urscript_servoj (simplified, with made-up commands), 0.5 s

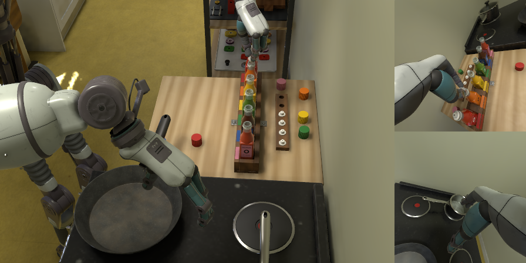R joints 100 49 -83 94 -116 71 -132, 805 -245 324, 0 0 -100, 100 0 0, 119, tips 21 -14 152, 30 130 154, 6 130 155. L joints 89 80 -85 113 76 -48 15, 623 399 201, 1 0 -100, -93 38 -1, 0, tips 22 -43 153, 24 -70 155, 9 -55 81. Torso joints 555. Base. Camera 1191 -673 1084, -42 56 -71, 83 55 -5
right: servoj([1.7540, 0.8620, -1.4570, 1.6491, -2.0264, 1.2365, -2.3004])
right: rq_move(0)
right: set_thumb([0.021, -0.014, 0.152])
right: set_index([0.030, 0.130, 0.154])
right: set_middle([0.006, 0.130, 0.155])
left: servoj([1.5467, 1.3886, -1.4900, 1.9714, 1.3286, -0.8379, 0.2661])
left: rq_move(255)
left: set_thumb([0.022, -0.043, 0.153])
left: set_index([0.024, -0.070, 0.155])
left: set_middle([0.009, -0.055, 0.081])
set_torso([0.555])
set_base([0.000, 0.000, 0.0000])

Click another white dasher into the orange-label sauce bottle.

right: servoj([1.7538, 0.8592, -1.4574, 1.6454, -2.0265, 1.2366, -2.3013])
left: servoj([1.5097, 1.3848, -1.5016, 1.9632, 1.2990, -0.7880, 0.2758])
left: set_thumb([0.023, -0.049, 0.151])
left: set_index([0.025, -0.064, 0.153])
left: set_middle([0.009, -0.056, 0.080])
set_base([0.000, 0.000, -0.0001])
